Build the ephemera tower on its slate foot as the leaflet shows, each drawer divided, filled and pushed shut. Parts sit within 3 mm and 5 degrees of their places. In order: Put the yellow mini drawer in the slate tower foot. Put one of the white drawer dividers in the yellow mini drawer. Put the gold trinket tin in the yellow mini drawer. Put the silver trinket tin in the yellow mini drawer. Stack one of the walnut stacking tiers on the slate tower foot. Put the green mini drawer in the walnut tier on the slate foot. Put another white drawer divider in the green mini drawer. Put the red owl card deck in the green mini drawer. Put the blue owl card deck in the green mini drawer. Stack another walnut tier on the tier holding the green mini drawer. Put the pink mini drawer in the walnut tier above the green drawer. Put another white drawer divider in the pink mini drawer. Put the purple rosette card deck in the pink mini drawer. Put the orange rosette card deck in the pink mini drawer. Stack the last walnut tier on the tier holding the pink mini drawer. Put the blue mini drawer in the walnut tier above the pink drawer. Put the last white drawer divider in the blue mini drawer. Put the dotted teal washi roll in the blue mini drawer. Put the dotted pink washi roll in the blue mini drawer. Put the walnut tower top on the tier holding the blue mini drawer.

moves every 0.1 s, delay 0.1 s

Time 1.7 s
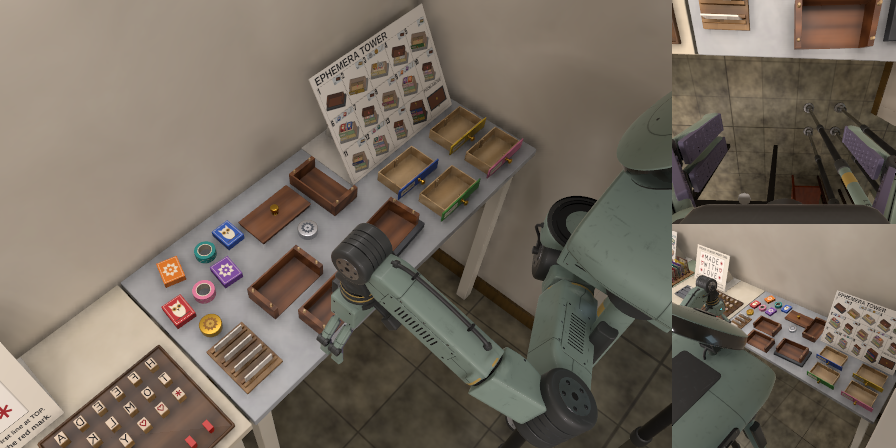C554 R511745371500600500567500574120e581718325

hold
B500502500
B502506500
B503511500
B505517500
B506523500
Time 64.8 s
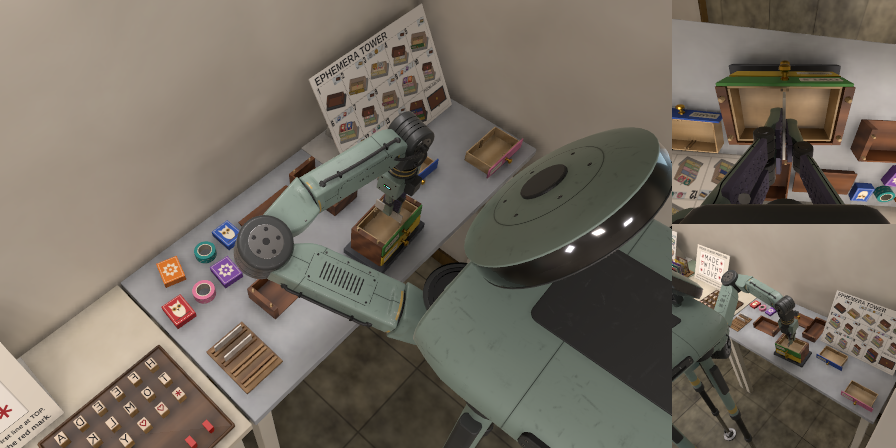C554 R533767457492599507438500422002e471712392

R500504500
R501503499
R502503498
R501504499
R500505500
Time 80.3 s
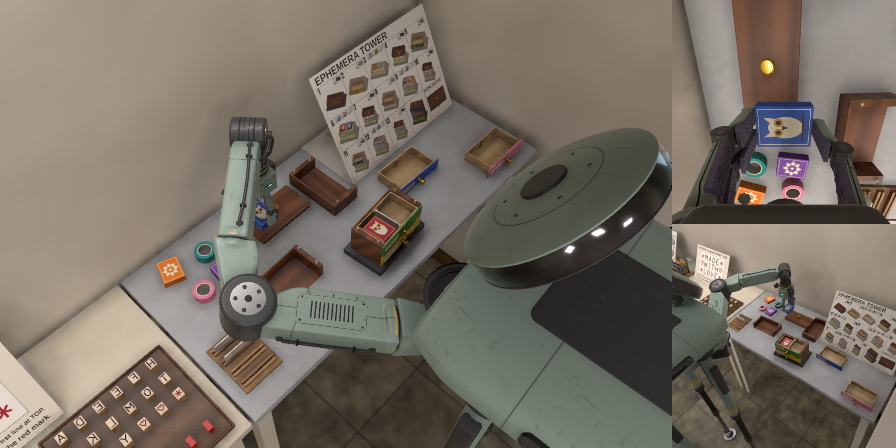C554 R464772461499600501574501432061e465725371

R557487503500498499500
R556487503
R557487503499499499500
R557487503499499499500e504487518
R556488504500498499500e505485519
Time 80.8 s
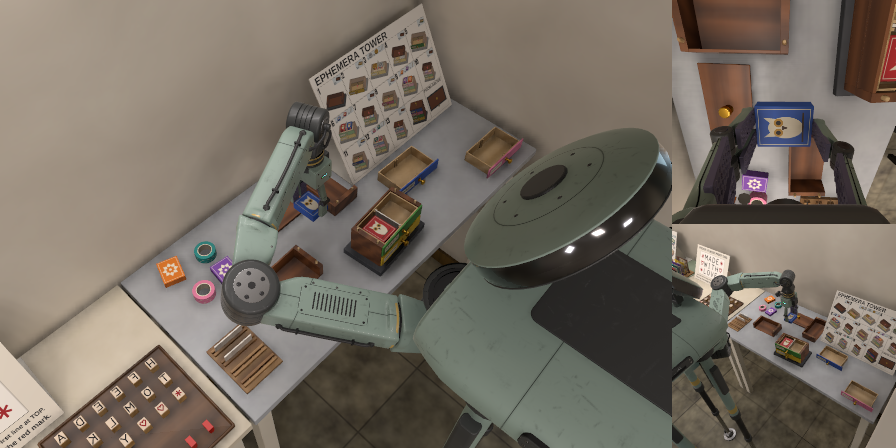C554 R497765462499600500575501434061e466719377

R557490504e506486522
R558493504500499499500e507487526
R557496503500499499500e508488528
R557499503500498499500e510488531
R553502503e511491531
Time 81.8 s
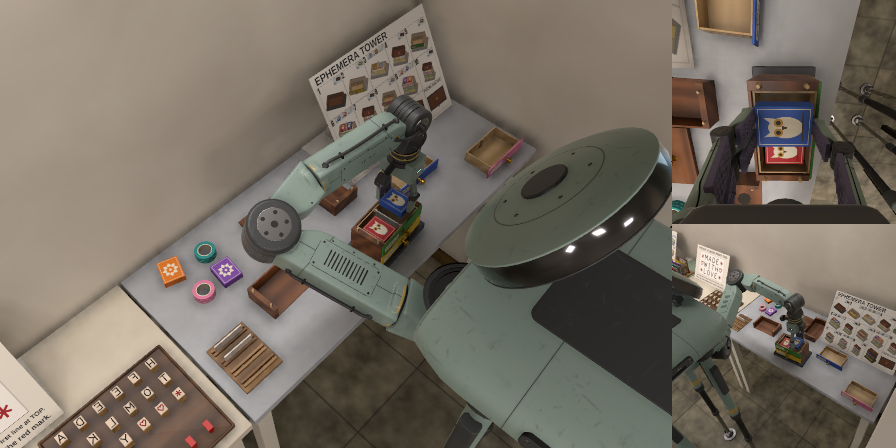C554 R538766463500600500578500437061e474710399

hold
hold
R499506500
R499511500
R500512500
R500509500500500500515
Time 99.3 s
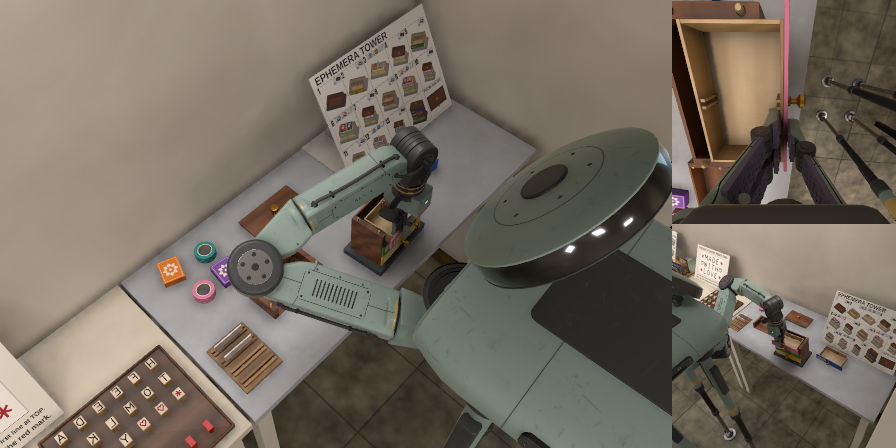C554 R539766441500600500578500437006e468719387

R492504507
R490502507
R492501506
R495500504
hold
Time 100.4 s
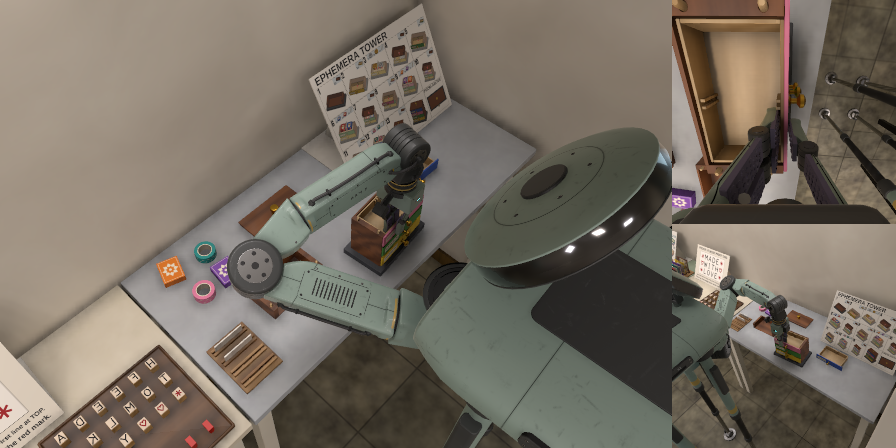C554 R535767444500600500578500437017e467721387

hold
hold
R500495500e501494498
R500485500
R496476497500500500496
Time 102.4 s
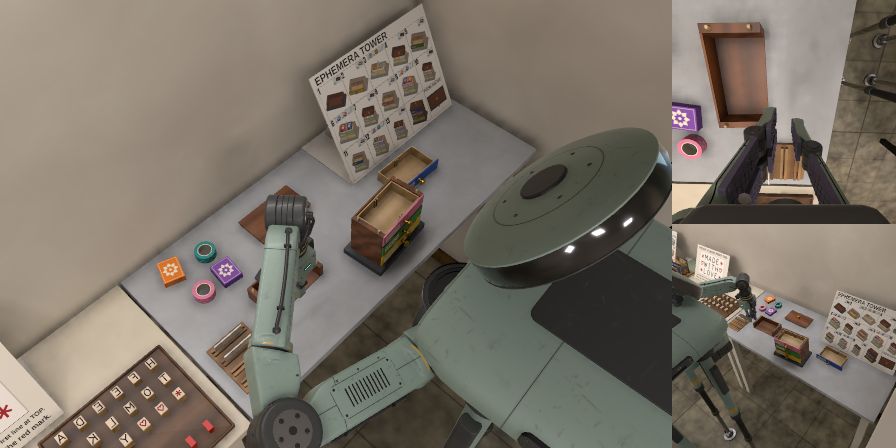C554 R474770401501600501574500432016e485722314

R458514469e513516481
R457515469500502501500e512516484
R459516470500502501500e510514487
R463517473e507513491
R471518480
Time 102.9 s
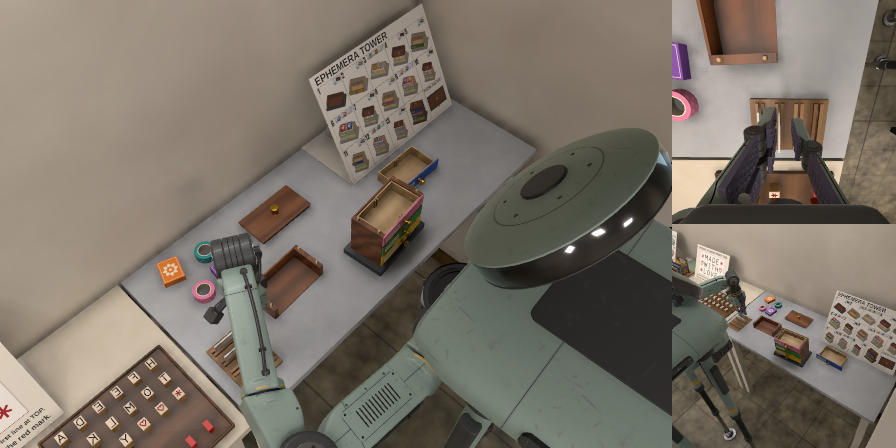C554 R453778386501600500572500431016e491730305

R484518490500501501500
R494514497
R499506500
hold
hold
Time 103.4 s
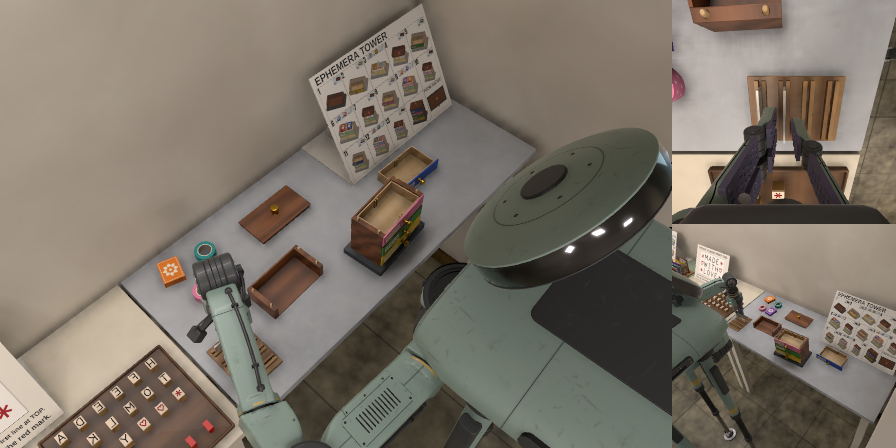C554 R451782384500600501571500430016e491733304

R500508501499500500500
R500516500
R500519500
R500516500500500500484
R500510500e500502500
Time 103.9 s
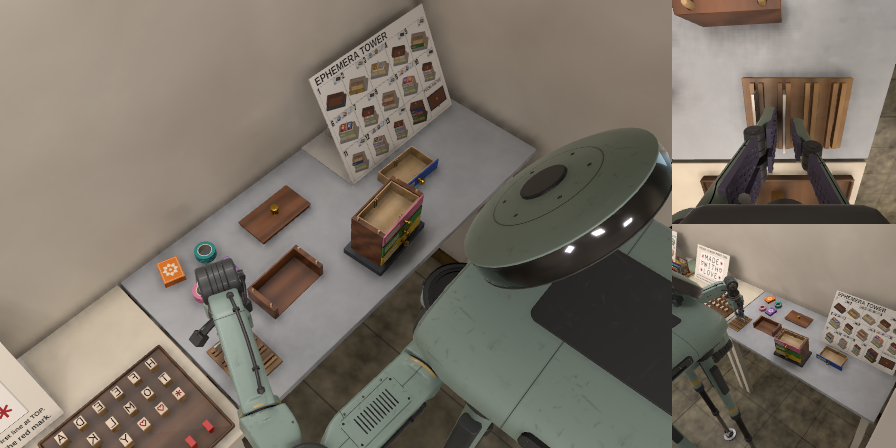C554 R451789384500600500571500430016e491737304

hold
R500501500
hold
hold
hold
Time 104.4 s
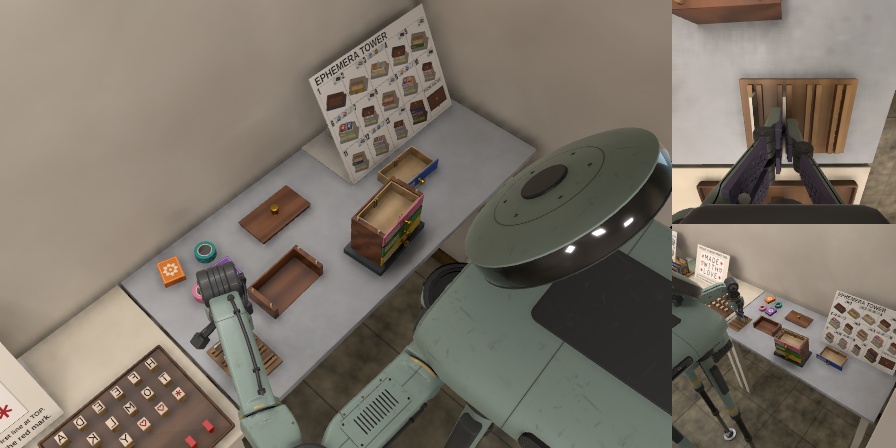C554 R451790384500600500571500430002e491737304

hold
R500490500
R503478502500501500500
R512468511499506500500
R522465521499512501500e492479510
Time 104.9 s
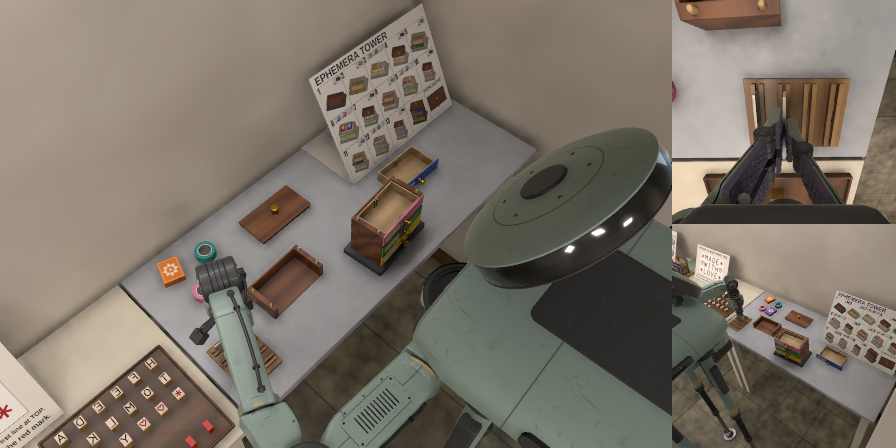C554 R453783386500600500569500428002e490733305

R531470529499517501500e489480514
R536477533499519500500e485485518
R539480536499520500500e482487522
R540481537500521501500e485475524
R540482537500521501500e488467526
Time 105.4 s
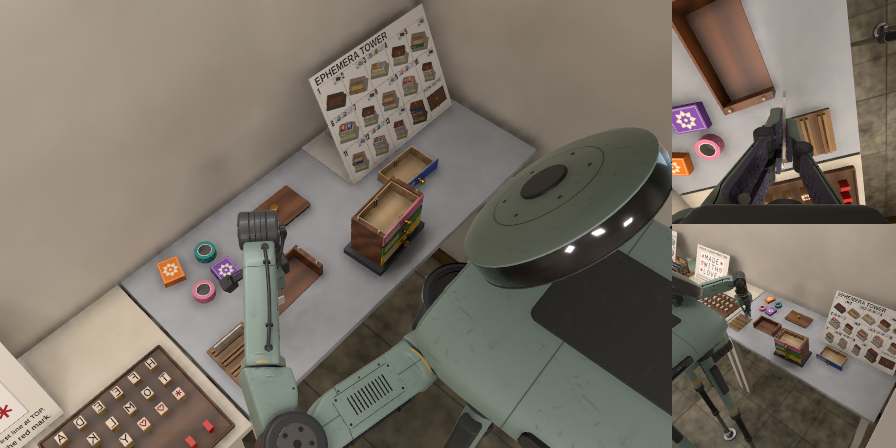C554 R474769405496600498537500407002e483722315

R539482536500521501500e486472530
R539482536500521500500e483481535
R539482536500521500500e482484539
R539482537500521501500e483484543
R540481537501521501500e484487547
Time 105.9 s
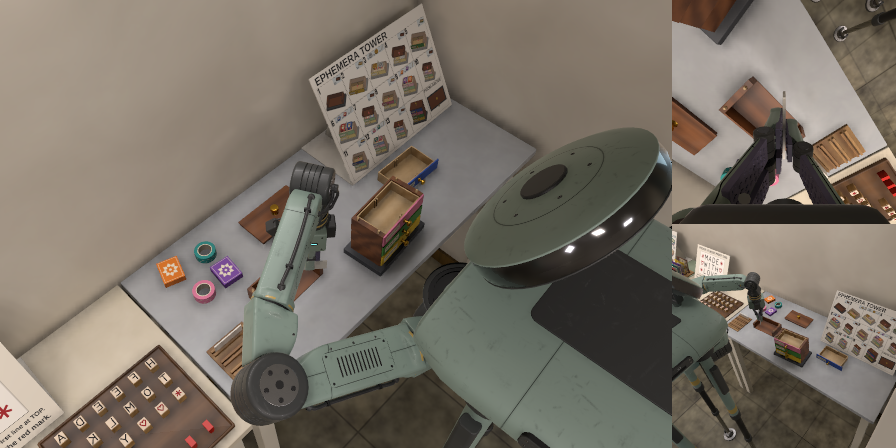C554 R493760421494600499504499400002e476710335

R540482537501521501500e484492552
R540483537501521501500e487491555
R540487538500521501500e492488556
R541490538500522501500e497487557
R542493539501522501500e500489558
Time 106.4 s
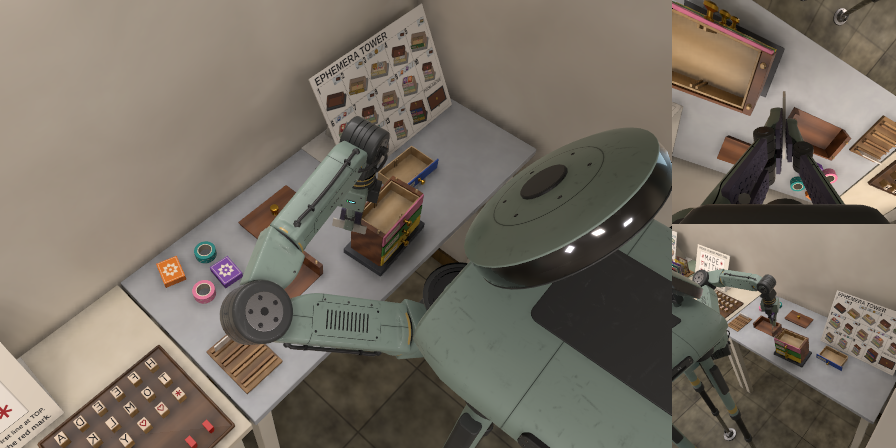C554 R514752441491600502465499406002e471704364

R541497538502521500500e504492555
R537504534502519500500e503501552
R532510530501517501500e503507548
R519514519501511500500
R508514507
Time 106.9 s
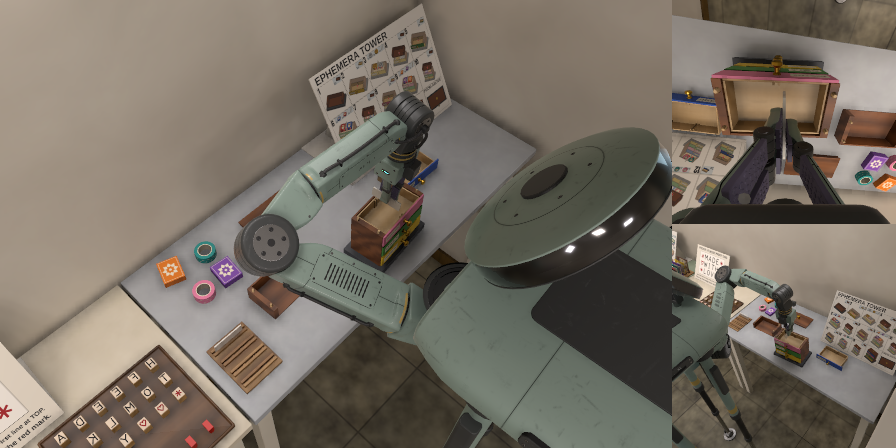C554 R532754456491599506438499421002e473704390

R501509501
hold
R499501500500500500500
hold
hold
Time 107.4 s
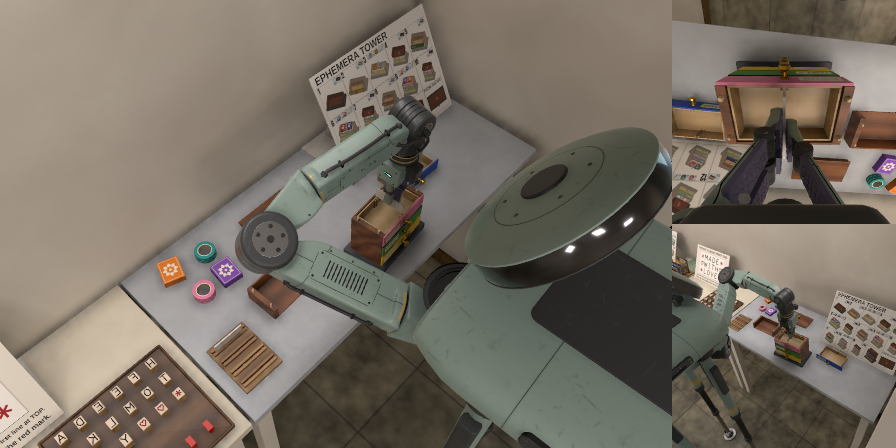C554 R532757457492599507437500422002e473705390

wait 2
R500501501
R500503501501500501500
R500504500
R500504499
R501504499
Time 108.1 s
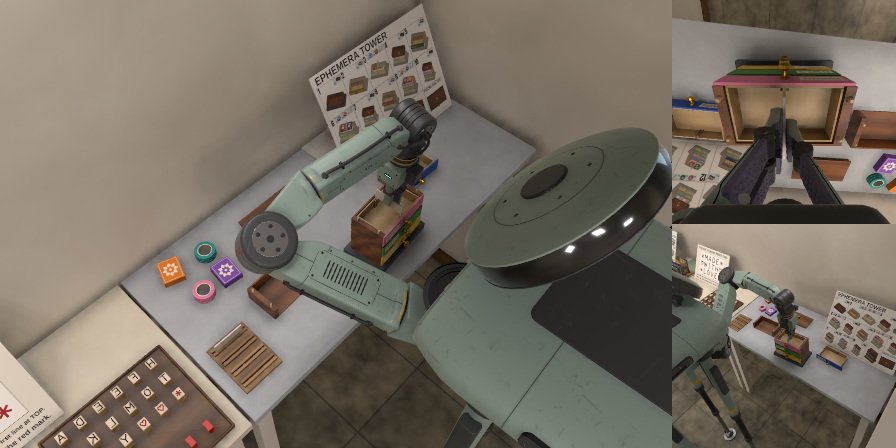C554 R532758457491599508437500422002e473706390

R502504499
R501505499
R500505500499500499500
R499505501497500497500
R498505501496500496500
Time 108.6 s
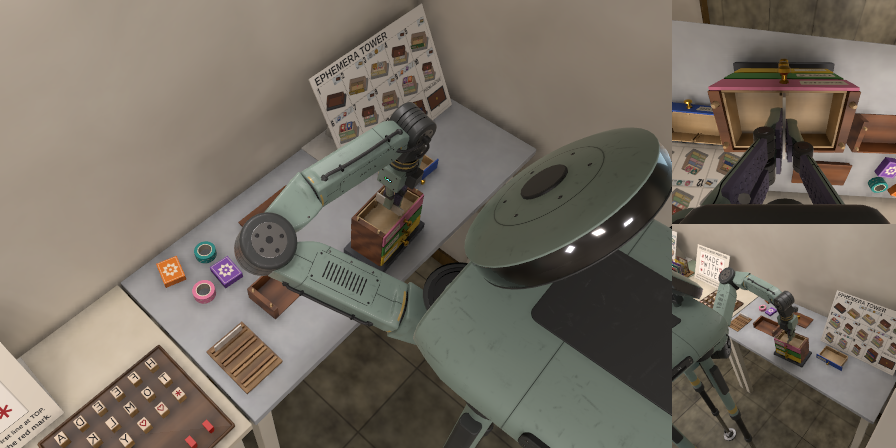C554 R532761457494600505437500422002e472707390

R498506501496500496500
R499506501497500496500
R499505501498500497500
R499505501
R499505501
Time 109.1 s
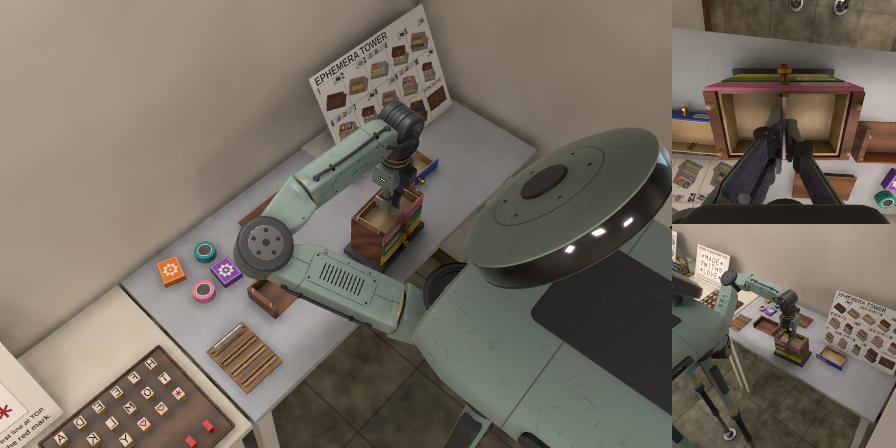C554 R532764457499600500437500422002e471711391

R500506501500500500500
R499506501e500500500
R499505500e500499499
hold
hold
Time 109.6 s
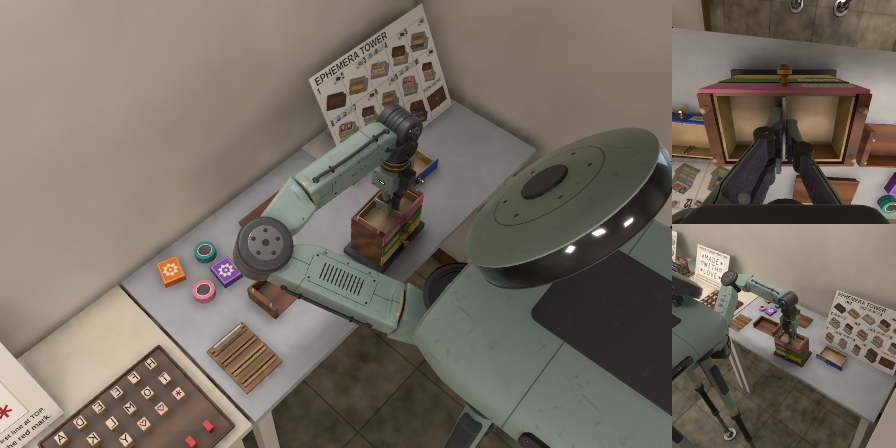C554 R532766457499600500437500422002e471712391

hold
R500500500500500500514
R500500500500500500509
hold
R500500500
R500498500
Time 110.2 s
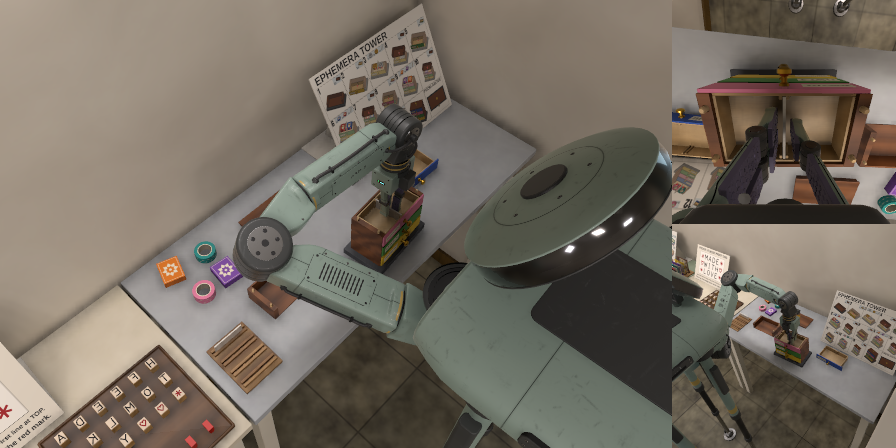C554 R532766457499600500437500422015e471712391

R499489500
R496480499500499500540
R485475496500494500540e501489486
R472477493500488500540e498491474
R458487489500482500540e496496464
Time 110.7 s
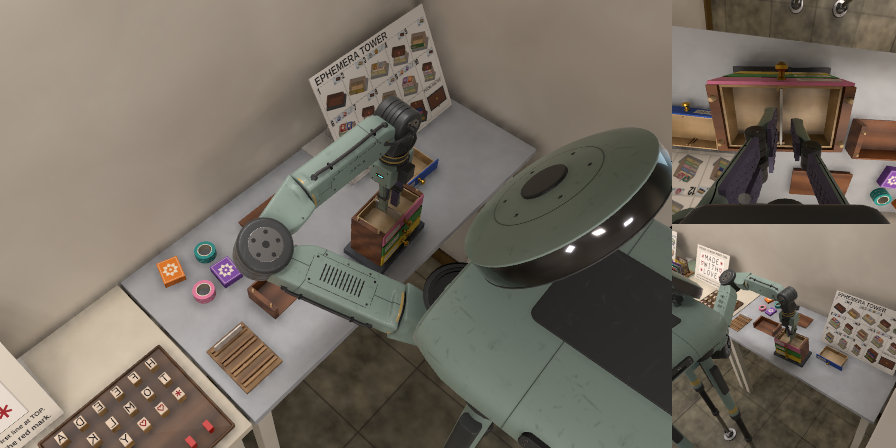C554 R528757456499600500442500419015e471708385

R451499486499479500540e494503460
R447507485499478500540e495507460
R448511486500478500540e496508462
R449513486500478500540e498508465
R449514486500478500533e499508469
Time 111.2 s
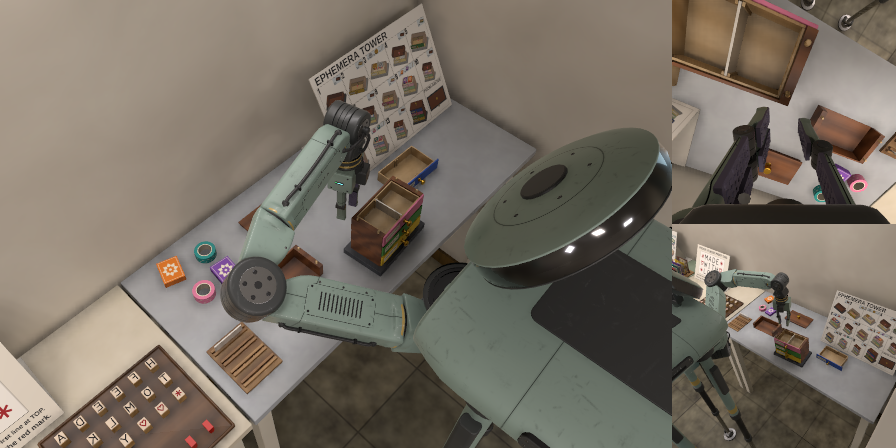C554 R499759449500600500480500402045e468712365

R448515486500477501500e500509471
R448516486500478501500e501508475
R449515486500479501500e502507478
R449515486500478500500e502507481
R449515486500478500500e501507484
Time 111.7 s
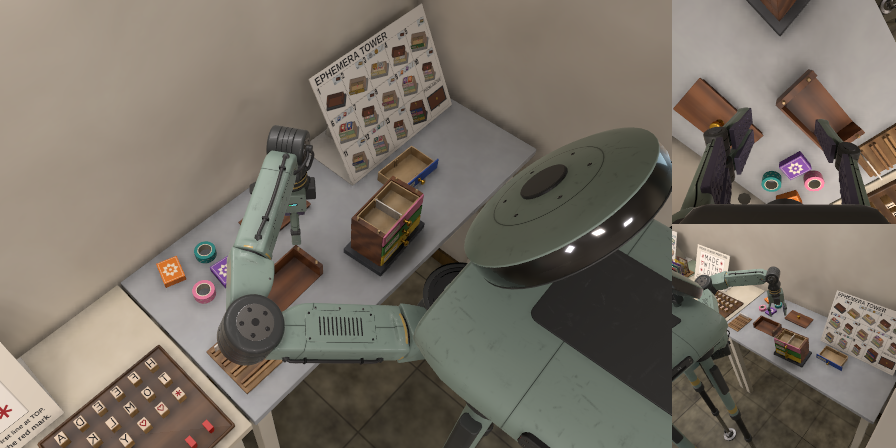C554 R472767442501600500520500402069e468716352

R448516486500478501500e501506488
R450515487500479501500
R451515487500479501500
R453517488500480501500
R460519490500483501500e499508498
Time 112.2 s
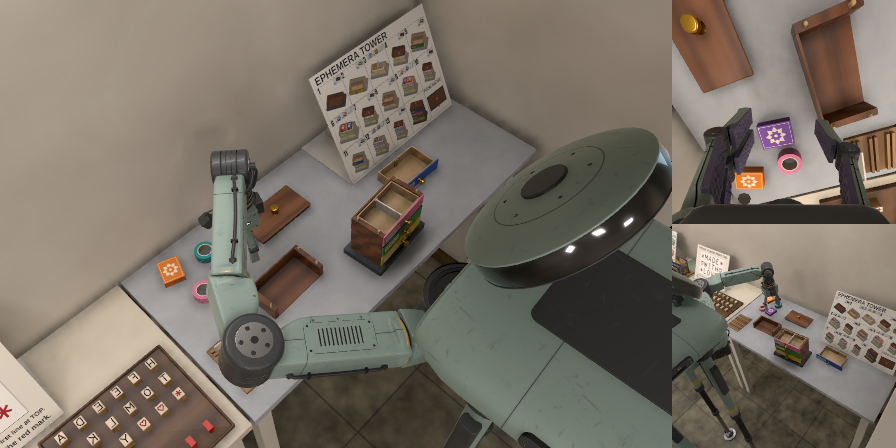C554 R446776435501600499556499417069e468721348

R476518494501490501500e499506499
R489516497500495501500
R497509500
hold
hold
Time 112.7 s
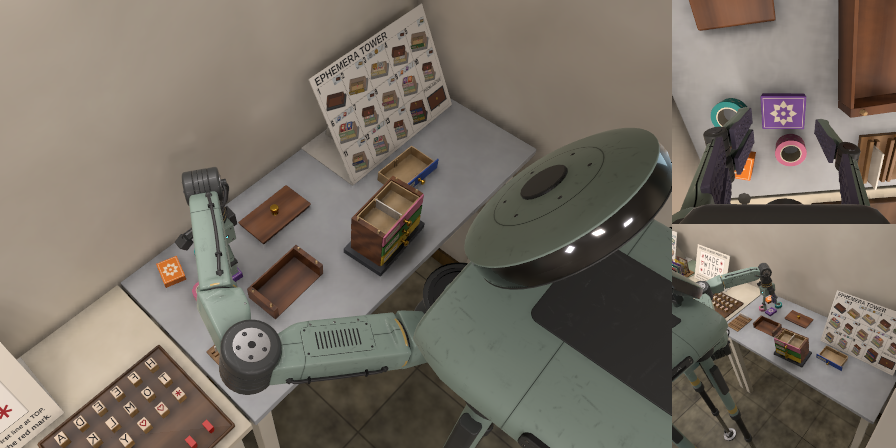C554 R439782433500600500564499423069e467724348

hold
hold
R500506500
R500513500
R500519500501500500500
R500521500
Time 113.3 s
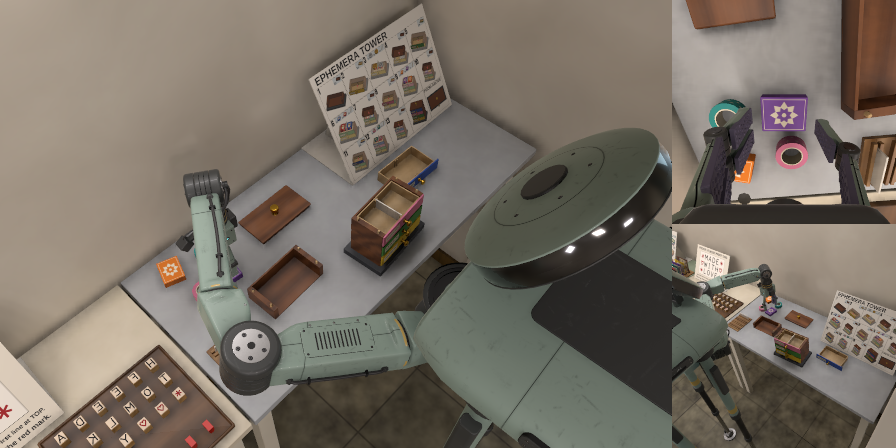C554 R439787433500600500564500423069e467726347

R500518500
R501513500500500500488
R500507500e500500500
R500503500
hold
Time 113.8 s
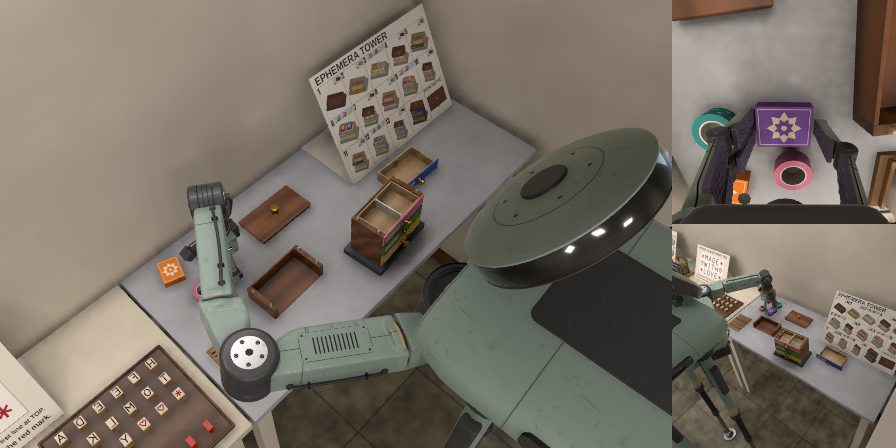C554 R439792433500600500564500423062e467729347

hold
hold
R500501500500500500495
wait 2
R501491500
R504480501
R513469503
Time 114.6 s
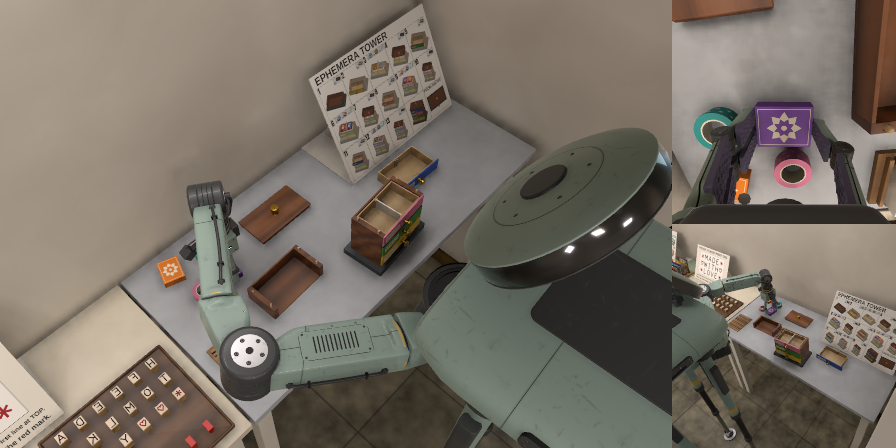C554 R440789434500600501564500423061e467727347

R524464505500498500500e503479500
R535467507500497500500e504477500
R542472509500497500500e504480502
R547475510500497499500e503483504
R548476510499497499500e503483506
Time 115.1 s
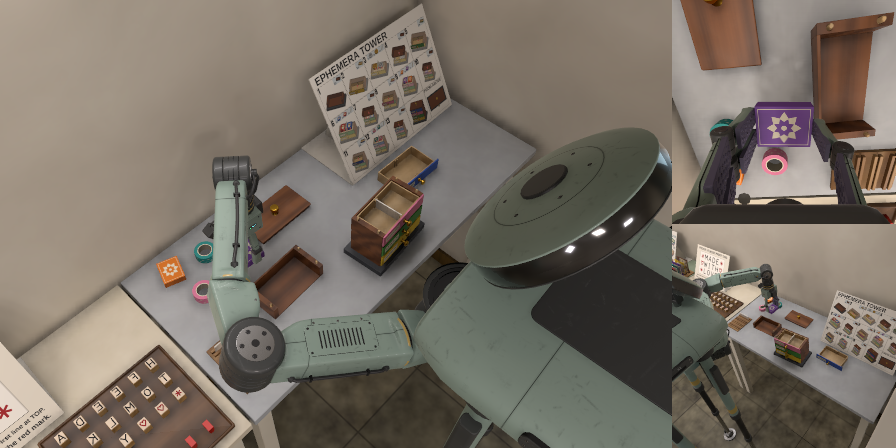C554 R458773437499600501567501426061e469717347

R548476510499497499500e503482509
R548477511500497499500e503482510
R549477511500497499500e503481512
R548477510500497499500e504481514
R548478510500497499500e500491518
